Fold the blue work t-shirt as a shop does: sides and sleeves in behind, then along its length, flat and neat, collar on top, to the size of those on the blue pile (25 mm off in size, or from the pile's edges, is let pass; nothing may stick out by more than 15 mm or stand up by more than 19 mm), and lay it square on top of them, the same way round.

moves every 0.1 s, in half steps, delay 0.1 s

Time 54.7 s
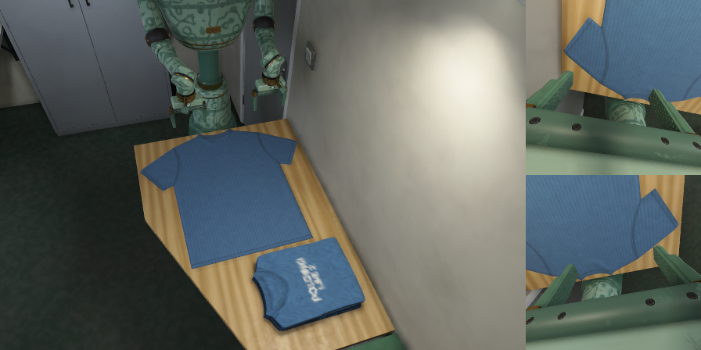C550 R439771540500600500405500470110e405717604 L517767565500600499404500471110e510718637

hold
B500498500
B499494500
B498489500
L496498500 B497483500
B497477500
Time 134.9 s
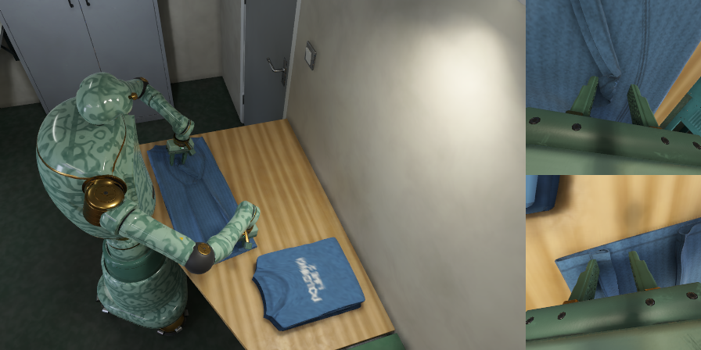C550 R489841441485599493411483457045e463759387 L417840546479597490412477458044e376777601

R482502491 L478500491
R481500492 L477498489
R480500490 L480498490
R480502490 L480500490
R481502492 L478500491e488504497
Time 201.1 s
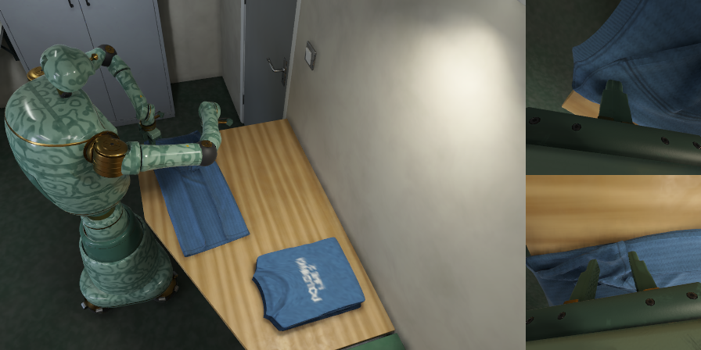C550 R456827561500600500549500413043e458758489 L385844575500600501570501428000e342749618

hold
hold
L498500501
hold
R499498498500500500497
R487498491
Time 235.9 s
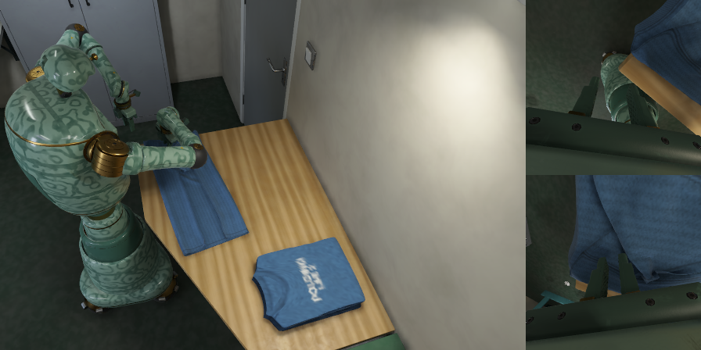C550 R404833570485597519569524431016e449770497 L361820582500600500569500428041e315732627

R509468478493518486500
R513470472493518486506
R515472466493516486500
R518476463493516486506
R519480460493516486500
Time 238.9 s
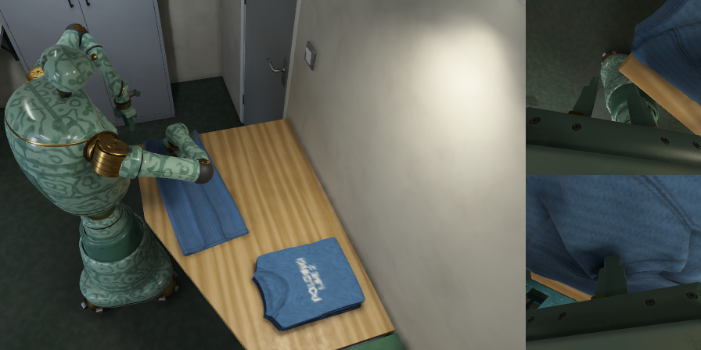C550 R412841552480597515577525441000e455772480 L361820582500600500569500428041e315732627

R478496510
R476494511
R476494511
R476496511
R476498511
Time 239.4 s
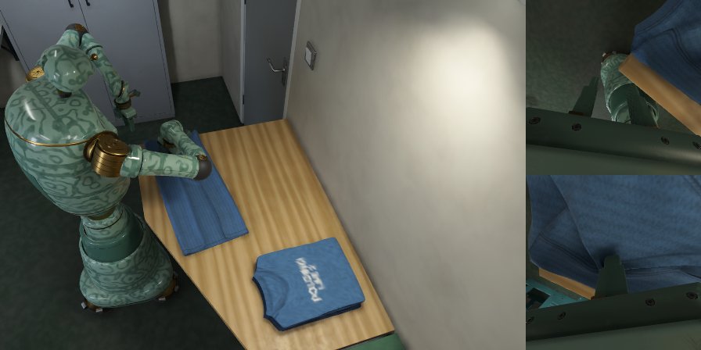C550 R406840555480597515577525441000e454773485 L361820582500600500569500428041e315732627

R476498511
R476500511
R475500512
R476500511
R480500509
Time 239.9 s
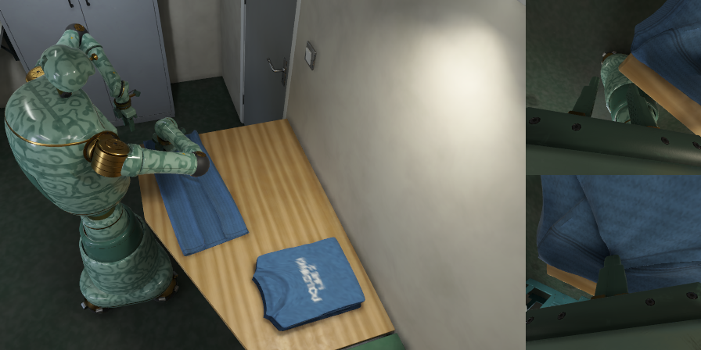C550 R400840558480597515577525441000e451774490 L361820582500600500569500428041e315732627

R482496509
R486492507500500500510
R494484505499506498507
R501476502499510494500
R504470498498512490504
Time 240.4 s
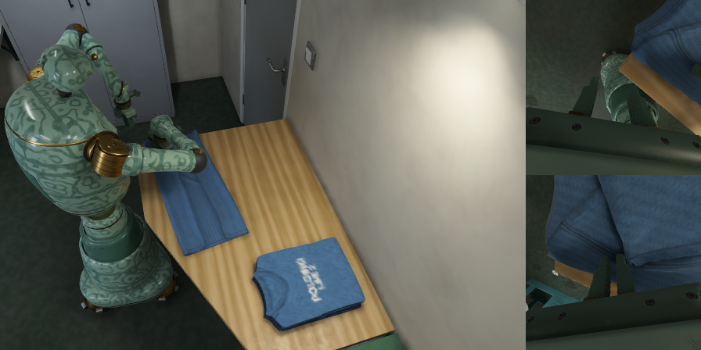C550 R396838560481597515576525439006e449773494 L361820582500600500569500428041e315732627

R505466497497514488512
R511466495497518488500
R514466491496518486508
R519466489496518486500
R524468489496520486506
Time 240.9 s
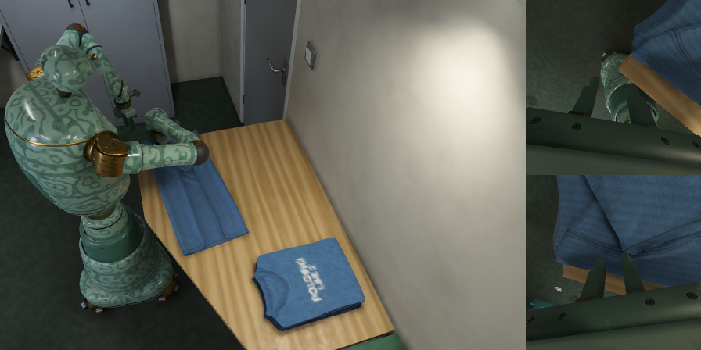C550 R399829559494599515568515428024e451766498 L361820582500600500569500428041e315732627

R527472487495520485500
R530476484495520485506
R532480483496518486500e509476500
R531484481495516489504
R529486482496514491500
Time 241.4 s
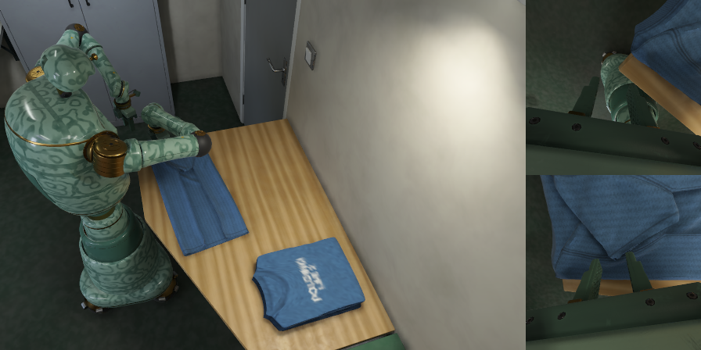C550 R406822556509599511555504417036e453757500 L361820582500600500569500428041e315732627

R524490486498510490500
R514494491499506494500
R503498496499502498500
R500500500
hold
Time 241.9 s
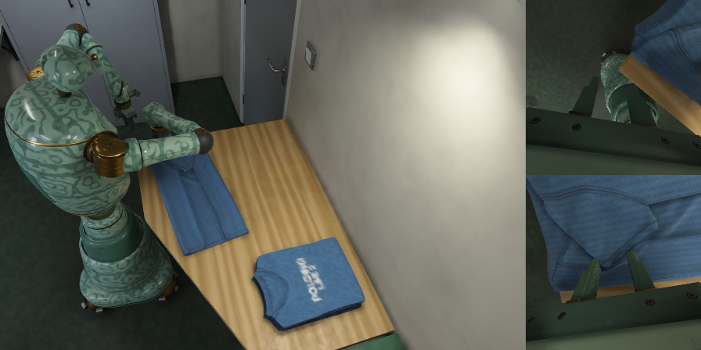C550 R411820552516598508548500412040e455754499 L361820582500600500569500428041e315732627

R501500497 L501498497502502499500
R511498490501504502500 L514500491502506499500
R520498482499508503500 L529500482500512500500
R528498476499512503500 L541500474500516500500
R533500471499514503500 L544500471500518500500
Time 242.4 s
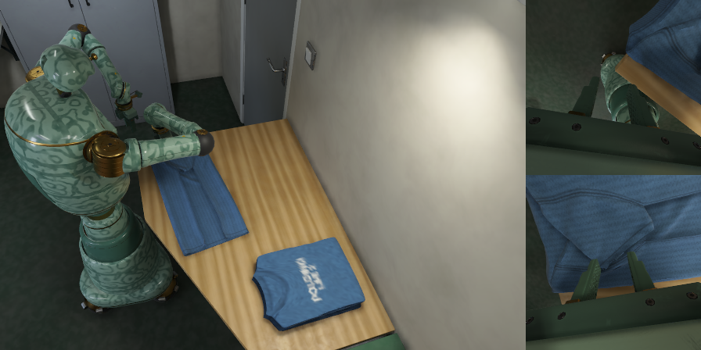C550 R413820551515599508546500411040e456753496 L364820581500600501566501425041e319732627

R537500467500516504500 L548502466500520500500
R542498462500516504500 L552502460500524500500
R547500458500518504500 L553502453500526500500
R548500455498520505500 L555502448499526498500
R548500451498520505500 L556502440499526498500
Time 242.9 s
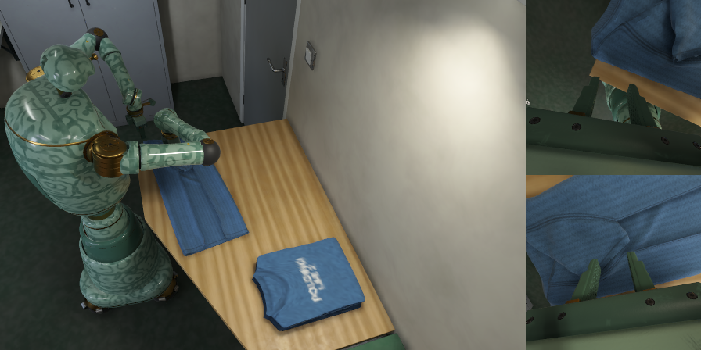C550 R424820541512599506532501405040e462752483 L378821571499600501549501413041e339733622

R551500449498520505500 L555502434499528498500
R554504446498520505500 L554502428500528500500
R557504442500520504500 L553502424500528500500
R558504440500520504500 L550502419497528499500
R555504439497520504500 L547504416499528498500
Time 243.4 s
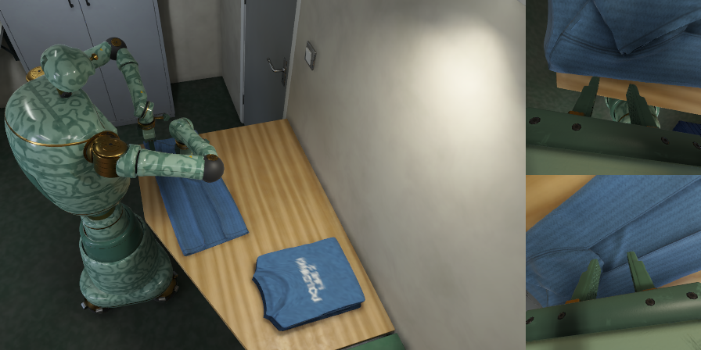C550 R438821527507600503513502401040e466750463 L392822552499600501525501403041e360736609

R553504439497520504500 L545504412499528498500
R554506441500520504500 L540504412500528500500
R554506441500518504500 L539502413499526498500
R550506443498518505500 L535502415499524498500
R546504447497516504500 L530504419499522498500
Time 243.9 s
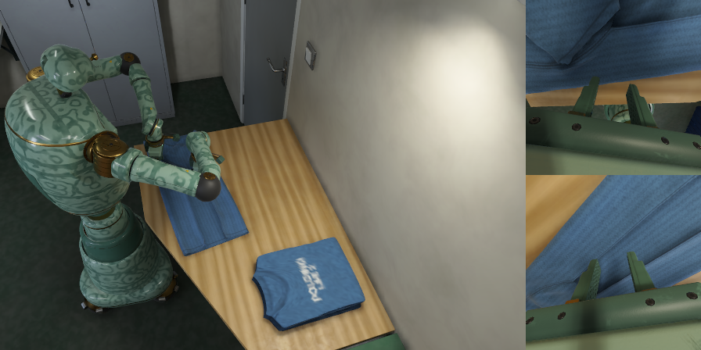C550 R453822511503600501495501400040e465748442 L404823529500600501499501400041e376740589

R541506452499514503500 L526504424499520498500
R539506455499512503500 L521502432499518498500e519528442
R531504463499510503500 L517502443500514500500e510540455
R517500479500506500500 L509502467e503530474
L502500490499502498500
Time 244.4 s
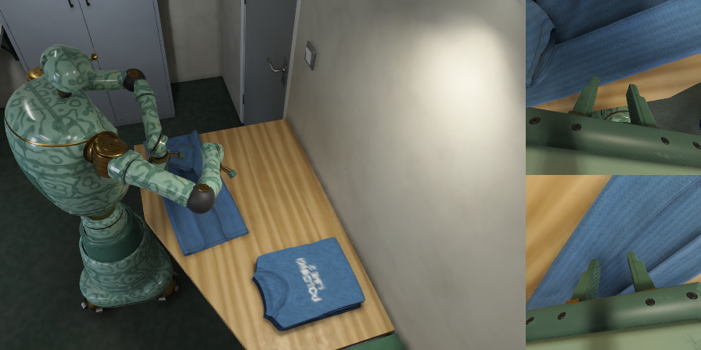C550 R465824498500600500482500402040e461746430 L411824509500600501481501402041e382747572

R500498500 L500498500
hold
hold
hold
L501500502
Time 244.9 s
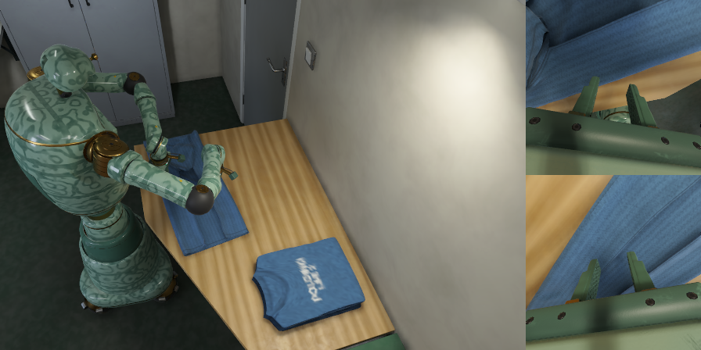C550 R465824497500600500481500402040e461745429 L411824508500600501480501402041e382748571

hold
hold
hold
hold
B498498502
B496494505
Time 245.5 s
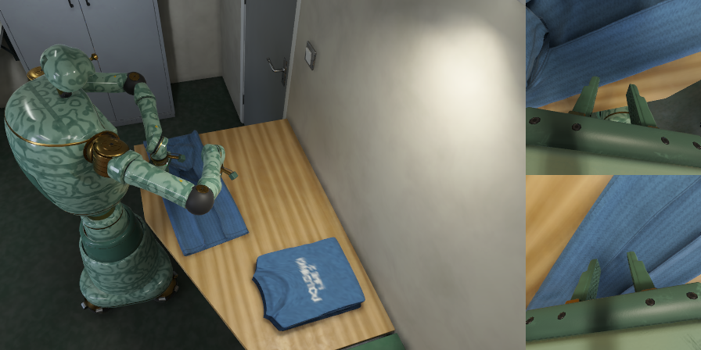C550 R465824497500600500481500402040e461745429 L412824508500600501481501402041e382748571

B494491507
B493489509
B491487512
B489484515
B487481517
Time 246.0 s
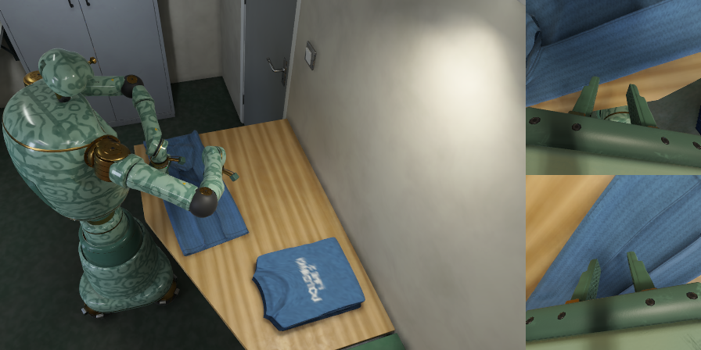C550 R466824495500600500485500401040e463745427 L412824504500600500484501401041e381748566

B486478518
B484476520
R500500500 B483474523
B482472525
B480470526
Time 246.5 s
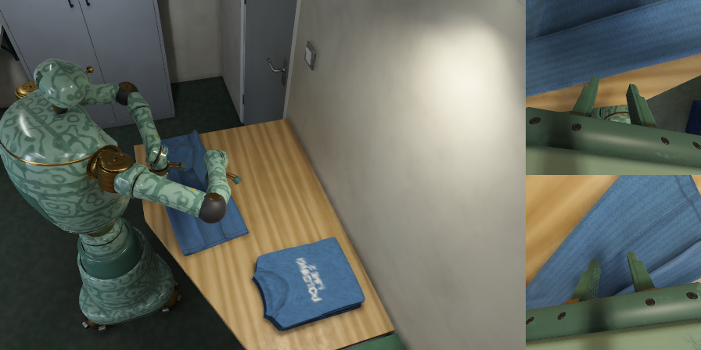C550 R468824490500600500492500400040e471745422 L414824494500600501492501400041e378748555

B479468527
B478466528
B478466529
B477465531
B476464532
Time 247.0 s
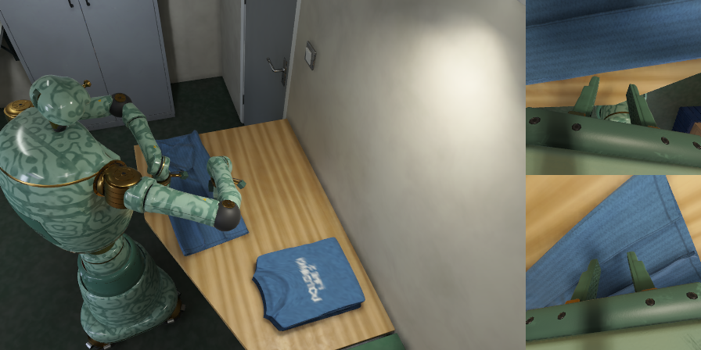C550 R472824482500600500503500400040e482745415 L418824481500600501502501400041e376748538

B476462532
B476462532
B475462533
B475462533
B475462532
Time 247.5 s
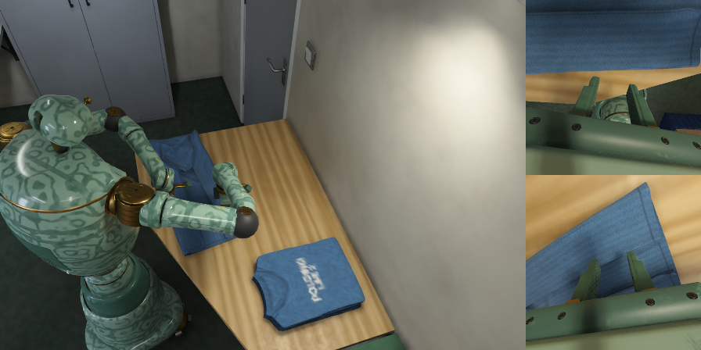C550 R478824475500600500515500401040e495745409 L424824467500600501515501401041e375748519

B476462532
B477463532
B477464531
B477466529
B478466529
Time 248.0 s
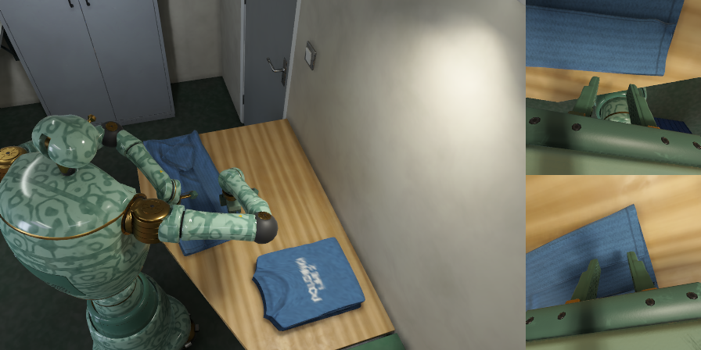C550 R484824468500600500527500404040e509745405 L431824454500600501526501404041e377748499

B479468527
B480470526
B482472525
L498498501 B483474523
B484476521
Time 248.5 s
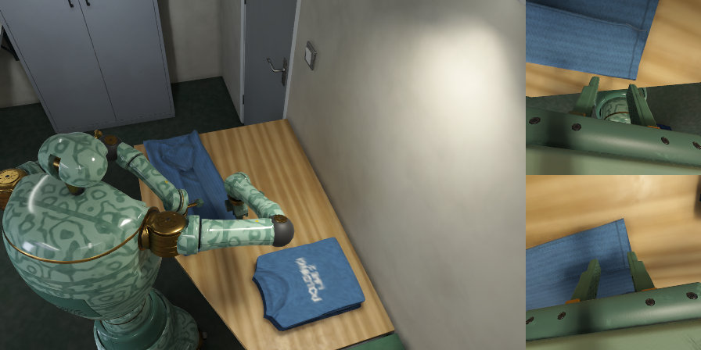C550 R489824463500600500536500407040e521745403 L438824444500600501536501407041e380748483

B485478519
B487480517
B489483514
B490486512
B492489510
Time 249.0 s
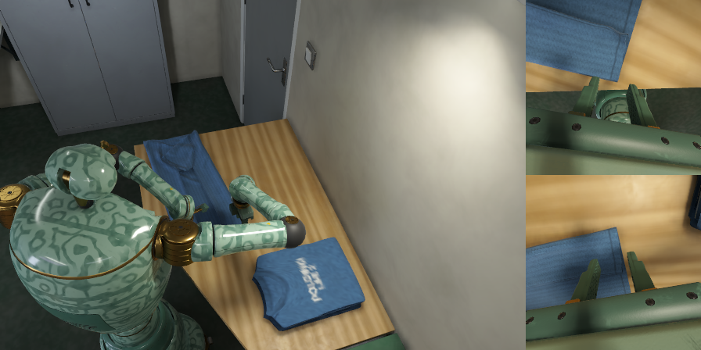C550 R493824460500600500542500409040e529745402 L444824437500600501542501409041e383748472

B494491507
B496494505
hold
hold
L498500501
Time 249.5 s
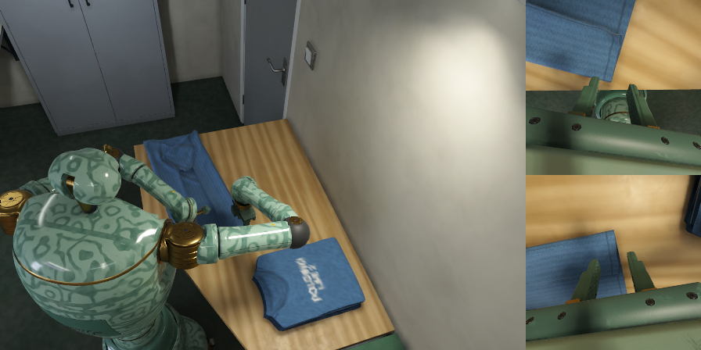C550 R495824459500600500544500410040e532745402 L446824436500600501544501410041e384748468

R497506499 L499506503
R496516500503500501497 L500514504503500501497e500520496
R492522502505502502497 L501522506505500502500e500532491
R492524502506502504500 L501526506505502502500e502534490
R494528501506500504500 L501530506505502502500e501538488
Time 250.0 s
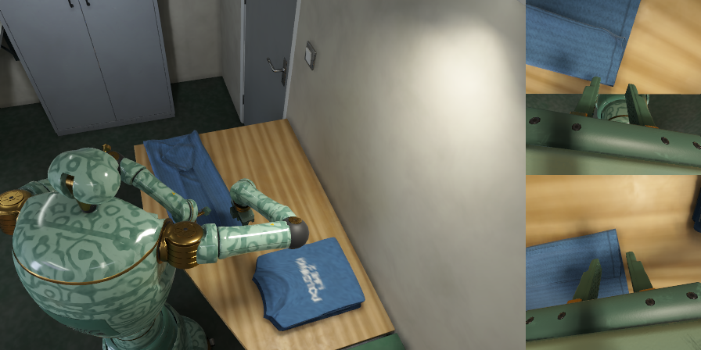C550 R493828460499600503543503410037e532747402 L446828437499600503543503410038e384752468

R494534501505500502500 L498534505506500504500e498544486
R494534501505502502500 L498534505506500504500e496548482
R494536501506502504497 L500536504505502502497e498546481
R496534500506502504500 L499536503505502502500e500538482
R498532501505502502500 L498534501505502502500e500534482
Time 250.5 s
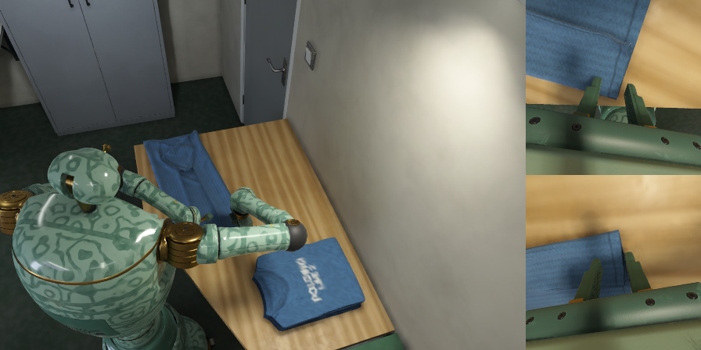C550 R492837460496600507542508410034e531750402 L446837438496600508542508410035e383764463

R498528501505500502500 L500528500505502502500e500532480
R497524499505500502500 L500524500505500502500e499528483
R499514498
L499504498
R500498500 L500500500500500500497
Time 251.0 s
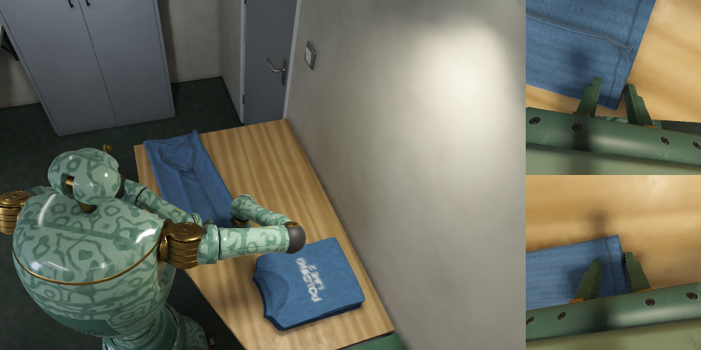C550 R492843460495599511542512410034e531753402 L446843439495599511542512410035e383771459

L499500498500500500509
L499498498
hold
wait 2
R500500500 L500500500
R500502500 L500502500
